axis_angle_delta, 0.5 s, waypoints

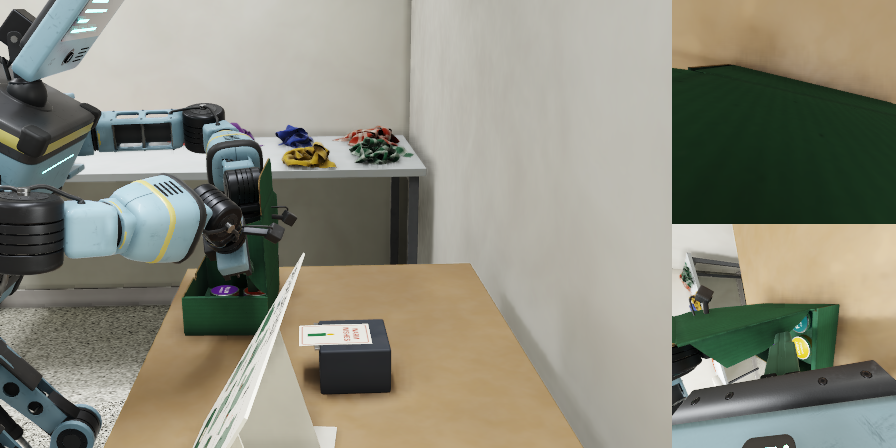R 531 -117 131, 16 71 -68, 15 -70 -70, 0. L 525 33 37, 5 0 -100, -2 -100 0, 0. Base. Camera 681 -1402 582, 1 96 -28, 100 -1 -1

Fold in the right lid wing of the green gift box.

right position: 4.0 3.8 -0.3; rotation: 0.38 -0.91 0.15 6.3
left position: 0.1 0.1 -1.0; rotation: 0.07 0.17 0.98 0.2
base: 0.0 0.0 0.0
